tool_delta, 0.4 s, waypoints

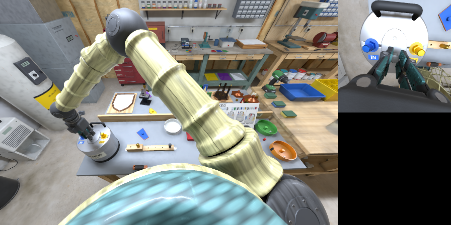R -498 613 365, 0 100 0, 98 0 -19, 18. Base. Head -20 48. Camera 860, 0 74 67, 100 0 0

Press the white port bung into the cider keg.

R490499507500500500482 B500500500 E501500
